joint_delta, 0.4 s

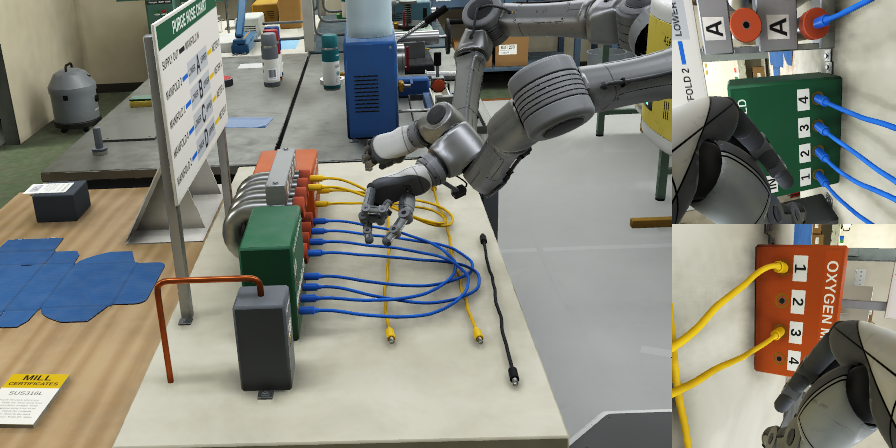R joints 76 57 -113 111 10 -80 67, 684 -326 90, 29 -75 -59, 94 34 2, 6, tips 16 34 134, 17 67 136, 7 47 80, -11 43 71. L joints 83 49 -110 113 19 -89 65, 690 239 139, 30 75 -59, -93 36 -3, 6, tips 16 -34 134, 17 -66 136, 6 -47 80, -11 -43 71. Torso joints 766. Base. Camera 703 1628 724, 4 -93 -37, -100 -2 -5

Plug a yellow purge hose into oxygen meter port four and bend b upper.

R486492508475567421546499t500500500i500500500m500500500r500500500 L447535492459506472555501t500501500i500500500m500500500r500500500 T497 B500500500
